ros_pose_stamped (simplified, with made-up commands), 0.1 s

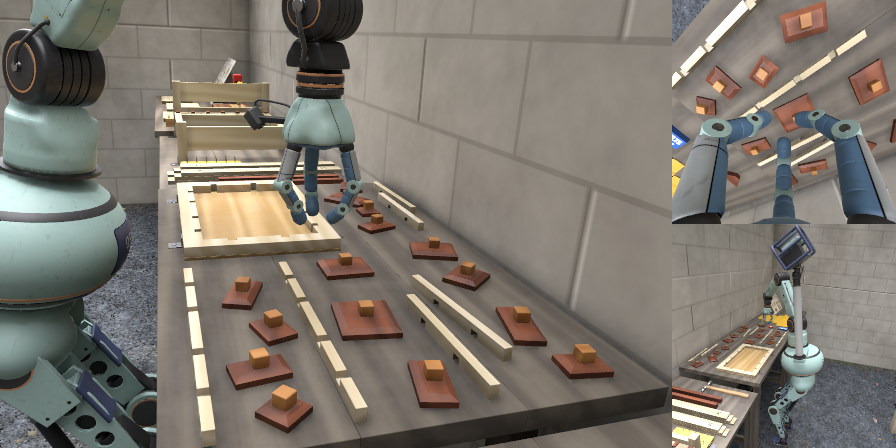R 333 -371 168, 0 0 -100, 90 44 0, 32, tips 0 -25 146, 20 11 146, -20 11 146. Base. Camera 154 -1062 388, 27 91 -32, 96 -27 4
pose: {position: {x: 0.3334, y: -0.3708, z: 0.1680}, orientation: {x: 0.531, y: 0.847, z: -0.001, w: 0.000}}
gripper: {position: 0.0316}
thumb: {thumb_x: 0.0000, thumb_y: -0.0253, thumb_z: 0.1464}
index: {index_x: 0.0200, index_y: 0.0114, index_z: 0.1462}
middle: {middle_x: -0.0200, middle_y: 0.0114, middle_z: 0.1462}
base: {forward: 0.0000, left: 0.0000, turn_left: 0.000}

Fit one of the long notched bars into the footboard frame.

pose: {position: {x: 0.3338, y: -0.3721, z: 0.1520}, orientation: {x: 0.578, y: 0.816, z: -0.001, w: 0.000}}
gripper: {position: 0.0351}
thumb: {thumb_x: 0.0000, thumb_y: -0.0256, thumb_z: 0.1468}
index: {index_x: 0.0221, index_y: 0.0125, index_z: 0.1472}
middle: {middle_x: -0.0222, middle_y: 0.0125, middle_z: 0.1472}
